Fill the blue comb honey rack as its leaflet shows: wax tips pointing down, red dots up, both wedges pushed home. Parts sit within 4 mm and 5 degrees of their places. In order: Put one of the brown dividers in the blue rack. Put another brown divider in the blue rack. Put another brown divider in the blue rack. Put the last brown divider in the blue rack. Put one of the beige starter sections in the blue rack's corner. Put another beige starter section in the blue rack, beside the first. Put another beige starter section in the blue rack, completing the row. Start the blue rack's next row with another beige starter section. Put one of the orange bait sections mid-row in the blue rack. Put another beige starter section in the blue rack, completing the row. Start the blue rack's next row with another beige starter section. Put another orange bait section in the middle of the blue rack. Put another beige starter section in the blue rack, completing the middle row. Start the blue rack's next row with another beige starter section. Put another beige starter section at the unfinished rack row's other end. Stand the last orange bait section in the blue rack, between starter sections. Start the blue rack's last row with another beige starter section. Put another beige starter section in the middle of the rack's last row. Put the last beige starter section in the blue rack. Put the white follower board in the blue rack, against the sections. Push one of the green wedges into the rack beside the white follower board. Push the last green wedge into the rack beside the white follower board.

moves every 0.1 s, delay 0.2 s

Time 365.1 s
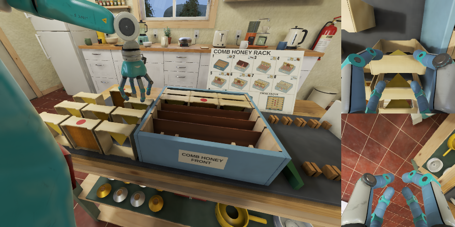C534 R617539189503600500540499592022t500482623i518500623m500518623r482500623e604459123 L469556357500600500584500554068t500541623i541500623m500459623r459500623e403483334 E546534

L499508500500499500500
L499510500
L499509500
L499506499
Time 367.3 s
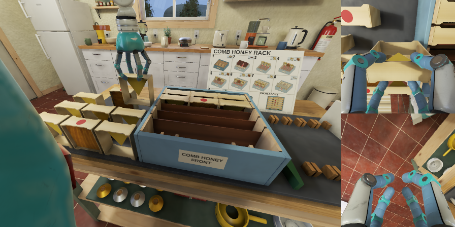C534 R617539189503600500540499592022t500482623i518500623m500518623r482500623e604459123 L470532356500600501583499555056t500535623i535500623m500466623r467500623e402471333 E546534

L543489481504500499500
L547497480505500499500
L546499480505500499500
L538500482504500499500
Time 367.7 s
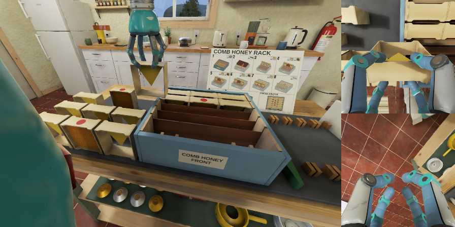C534 R617539189503600500540499592022t500482623i518500623m500518623r482500623e604459122 L488525349501600507583495555056t500535623i535500623m500466623r467500623e415478340 E546534

L529502486503500499500
L517507492502500499500
L507510496
L502507498
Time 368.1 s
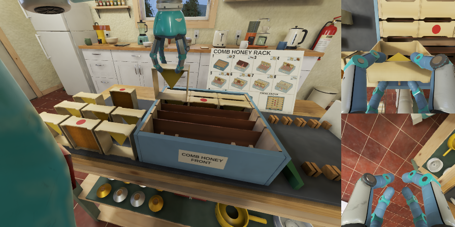C534 R617539189503600500540499592022t500482623i518500623m500518623r482500623e604459123 L501527343502599512583492555056t500535623i535500623m500466623r467500623e428485343 E546534

hold
hold
hold
L499499500500501500500
L499500501500501501500
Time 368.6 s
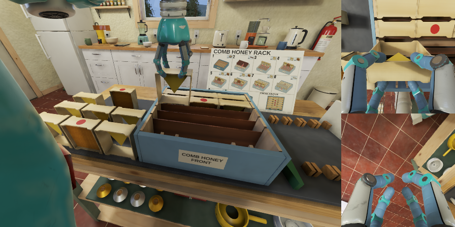C534 R617539189503600500540499592022t500482623i518500623m500518623r482500623e604459123 L502529343503599512583491555056t500535623i535500623m500466623r467500623e429486343 E546534

L499504501
L500508500
L499511501
L498512502
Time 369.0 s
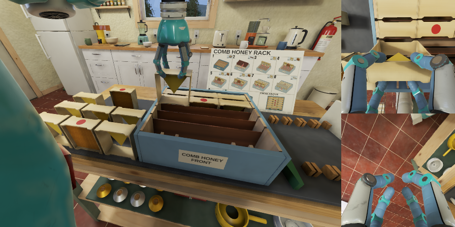C534 R617539189503600500540499592022t500482623i518500623m500518623r482500623e604459123 L502531343502599512584492554056t500535623i535500623m500466623r467500623e429487343 E546534

L497510501
L497508500
L498505499499500500500
L499502498497500500500
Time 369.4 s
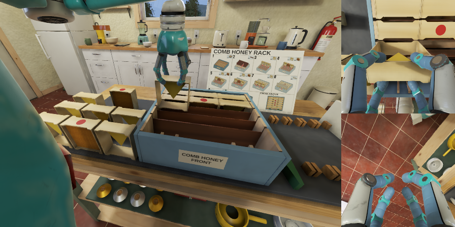C534 R617539189503600500540499592022t500482623i518500623m500518623r482500623e604459122 L501536344502599511584492554056t500535623i535500623m500466623r467500623e428489342 E546534

L501502502495500501500
L501504507493500502500
L501508507493500501500
L501513505495500501500
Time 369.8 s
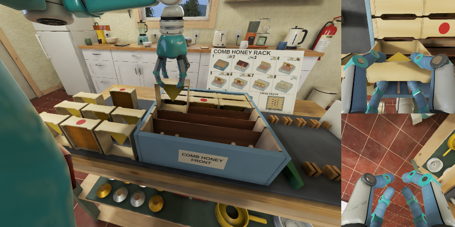C534 R617539189503600500540499592022t500482623i518500623m500518623r482500623e604459123 L501538345501600506584496554055t500535623i535500623m500466623r467500623e429490342 E546534

L500523502
L499532501500500500500
L499534500
L499530499
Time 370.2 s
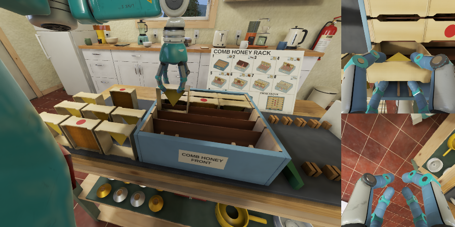C534 R617539189503600500540499592022t500482623i518500623m500518623r482500623e604459123 L501547347499600499584501554055t500535623i535500623m500466623r467500623e430495341 E546534

L499519498
L499508499t500499500i497499500m500503500r502499500
L500502499i499500500m500501500r501500500
Lt500501500i501500500m500499500r499500500
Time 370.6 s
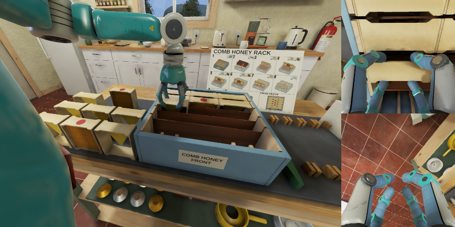C534 R617539189503600500540499592022t500482623i518500623m500518623r482500623e604459122 L501558347499600500584501554055t500535623i534500623m500467623r467500623e430499340 E546534

Lt500502500i502500500m500498500r498500500
hold
hold
hold
hold
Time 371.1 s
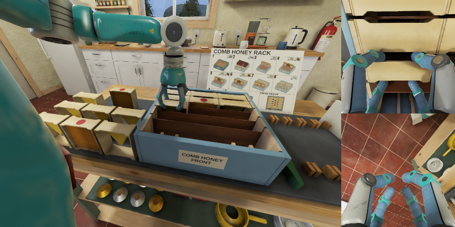C534 R617539189503600500540499592022t500482623i518500623m500518623r482500623e604459122 L501559347499600500584501554060t500538623i537500623m500465623r465500623e430499340 E546534

hold
L499497499t500509500i509500500m500490500r491500500
L499494500t500512499i512500499m500489499r489500500
L500493500t500510499
L500493500t500504500i505500500m500495500
L500492501t500502500i501500500m500498500
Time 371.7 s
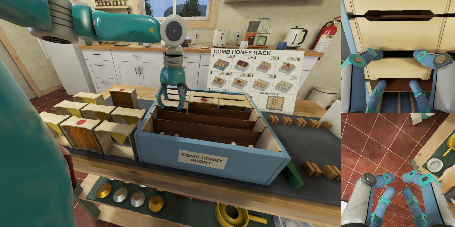C534 R617539189503600500540499592022t500482623i518500623m500518623r482500623e604459123 L501557346499600500584501554074t500545623i544500623m500457623r457500623e430499340 E546534

L498490501t500495500i495500500m500504500r504500500
L492482504t500495500i495500500m500505500
L484476509t500495500i495500500
L472483517t500497500i495500500m500505500r505500500
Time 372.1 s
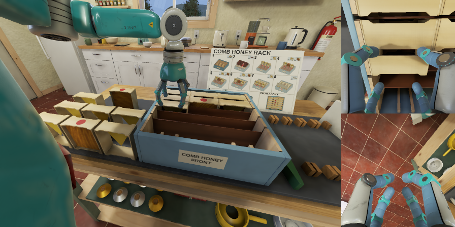C534 R617539189503600500540499592022t500482623i518500623m500518623r482500623e604459122 L501554347499600500584501554077t500546623i546500623m500455623r455500623e428496341 E546534

L461494524t500490499i486500498m500514498r514500498
L456499527t500497500i496500500m500504500r504500500
L456499527t500500501i501500500m500498500r498500500
L456499527t500504501i506500501m500493501
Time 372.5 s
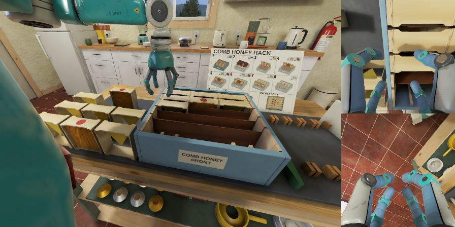C534 R617539189503600500540499592022t500482623i518500623m500518623r482500623e604459122 L487548356500600500584500554061t500538622i537500622m500464622r464500623e415488339 E546534

L456500527500499500500
L457499527
L457499527
L456500527
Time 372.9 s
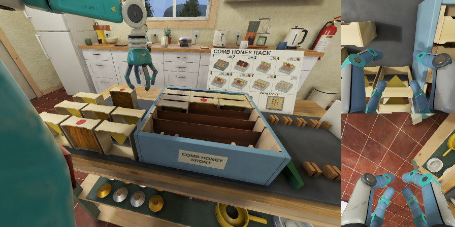C534 R617539189503600500540499592022t500482623i518500623m500518623r482500623e604459123 L468548368500600500584500555068t500541623i540500623m500460623r460500623e404480335 E546534

L458501526
L466506521
L474512515
L485516508
